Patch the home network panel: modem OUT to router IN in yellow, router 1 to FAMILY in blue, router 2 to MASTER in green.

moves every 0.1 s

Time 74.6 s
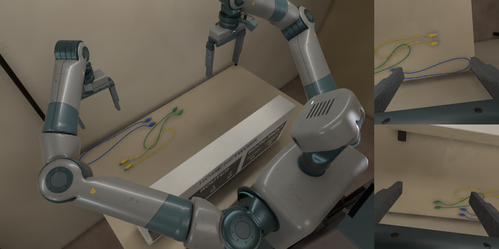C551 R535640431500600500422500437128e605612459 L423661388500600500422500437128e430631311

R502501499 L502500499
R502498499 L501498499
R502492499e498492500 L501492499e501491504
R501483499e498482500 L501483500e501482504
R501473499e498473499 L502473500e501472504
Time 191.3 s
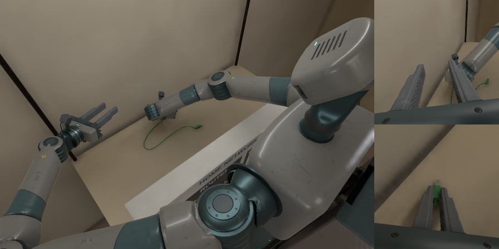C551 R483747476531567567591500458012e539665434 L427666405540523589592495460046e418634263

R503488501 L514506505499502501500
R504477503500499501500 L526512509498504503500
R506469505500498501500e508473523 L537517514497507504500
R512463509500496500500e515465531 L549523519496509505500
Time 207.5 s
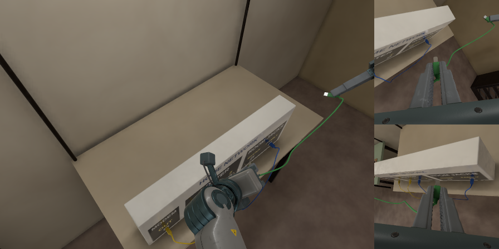C551 R631646402429570494561565545012e759611377 L546645327551559563572430506012e539591205

hold
hold
hold
hold
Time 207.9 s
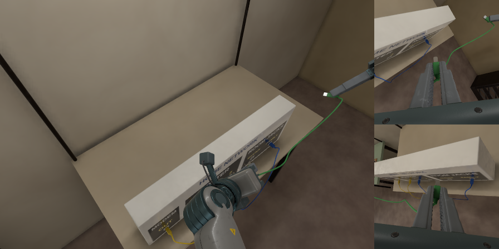C551 R631646402429570494561565545012e759611377 L546645327551559563572430506012e539591205

hold
hold
R498506497499500501500 L502506500501499499500
R496512494498500503500 L503512501502498497500
R491523490497500506500 L506522502505495494500
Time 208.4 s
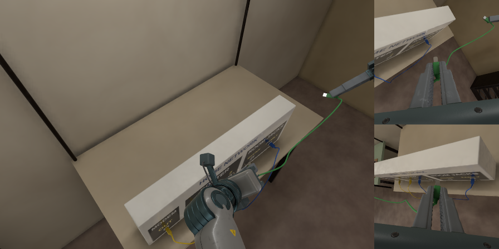C551 R631647402428569494560566545012e759612377 L546646328551558564571430507012e539592205

R487533486495501509500 L508532504507493490500
R482544482493501512500 L510543505510491487500
R479552479492501514500 L511552506511489485500
R477558477491501516500 L511557507512488484500
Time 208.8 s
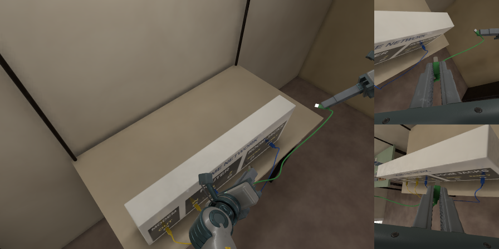C551 R626659397421561490553575540012e760620377 L549657330552546572562421506012e536605201

R476560477491501517500 L512560508513487483500e496577489
R476561477490502517500e492555496 L512561507513487482500e500582491
R477561477490502517500 L512561507513487482500
R477559477491502517500 L511559507513487483500
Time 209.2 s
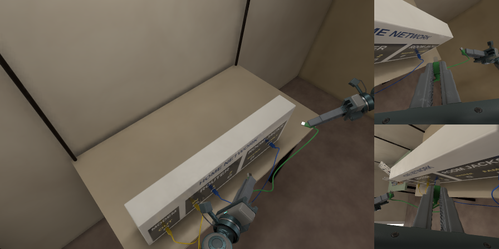C551 R619675391413547485541586532012e759636376 L552674332549528582548412502012e535629197

R478558478491502516500 L510558506513487484500
R478558478491502516500 L510558506513487484500
R479558479491502516500 L509558506512487483500
R477559481491504516500 L508560508511486483500
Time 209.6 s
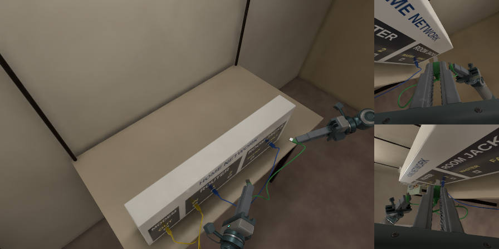C551 R610695383406528482524595521012e754661370 L556694335540506591530405494012e542657195

R476560483491506515500 L507561511509484484500
R473560486492510514500 L506562517505483485500e544574513
R470560490492514512500 L505563523502481486500e546567518
R467560494493517511500 L503562529498480487500
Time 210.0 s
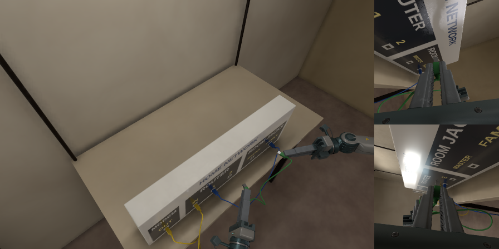C551 R602714379401511488510599511012e746688355 L557712340524494597515402490012e555681198

R465559497493519509500 L502562533495480488500
R465553501494519507500 L500556535494481490500
R467546505495518506500 L497548534494484491500
R471534508496514504500 L494536531495487493500
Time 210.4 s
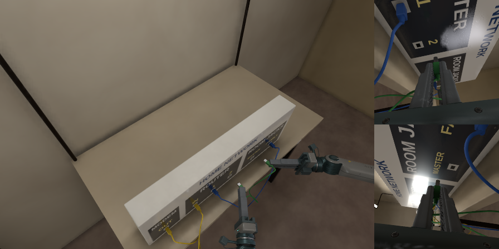C551 R591730379400502506502600503012e731707335 L557730350504497600504400497012e569697207

R476523510497509503500 L492524526
R482512511 L492514520498495498500
R487505510 L493506514499497499500
R492502507500501500500 L495502509
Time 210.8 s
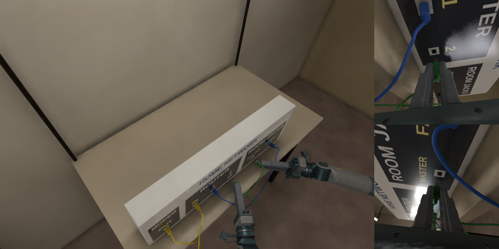C551 R585736382401499514499600500012e720711329 L554736357497500600500400500012e575700215

hold
hold
hold
hold
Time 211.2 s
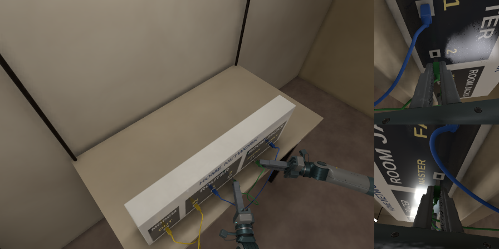C551 R584737383401500514500600500012e718711329 L554737359496500600500400500012e575700217

hold
hold
R501500500 L501500500
hold
